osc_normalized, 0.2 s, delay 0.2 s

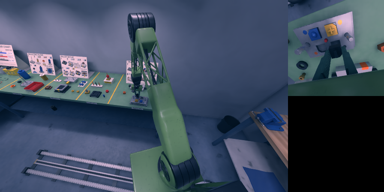R 783 69 76, 0 0 -100, 41 91 0, 31. Base. Camera 19 176 858, 67 -16 -72, -23 -97 0

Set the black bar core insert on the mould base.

[-0.005, 0.002, -0.023, 0.000, 0.000, 0.000, 1.00, 0.000, 0.000, 0.000]
